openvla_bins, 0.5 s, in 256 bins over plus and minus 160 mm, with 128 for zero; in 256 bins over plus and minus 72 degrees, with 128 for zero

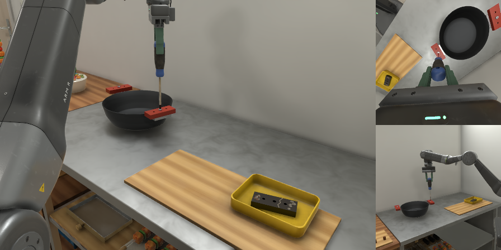R -83 -222 895, -2 91 41, -19 -40 90, 32. Base. Camera 1312, 1 -91 -41

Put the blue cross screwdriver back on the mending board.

146 135 83 126 131 140 53 128 128 128
